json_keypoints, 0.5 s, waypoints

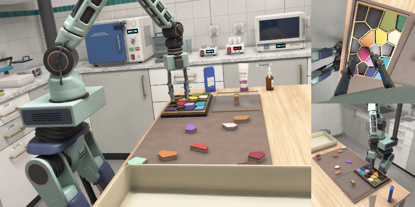R 388 291 76, 0 0 -100, 88 48 0, 51. Base. Camera 683 -1064 447, -28 92 -27, 96 25 -12
{"arm": {"points": [387.1, 291.1, 196.2, 356.6, 274.3, 76.1, 418.5, 308.4, 76.4]}, "base": [0.0, 0.0, 0.000]}

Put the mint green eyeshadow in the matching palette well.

{"arm": {"points": [377.4, 130.8, 205.6, 337.4, 134.8, 85.2, 419.7, 126.9, 86.0]}}
